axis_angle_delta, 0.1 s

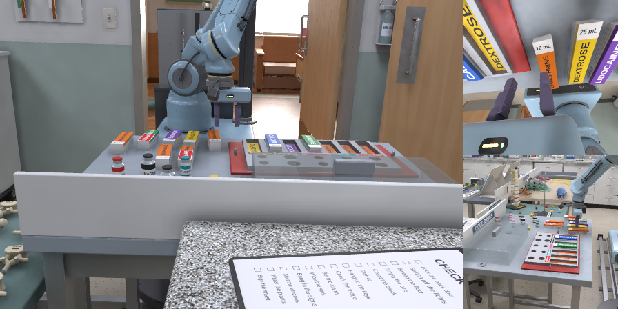R 380 108 927, 1 0 -100, 9 -100 0, 40. Base. Camera 1495 142 1189, -95 0 -30, -1 100 3

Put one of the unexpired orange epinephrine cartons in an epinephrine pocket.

position: -1.0 -2.7 -1.1; rotation: -0.39 0.29 0.87 0.8
base: 0.0 0.0 0.0
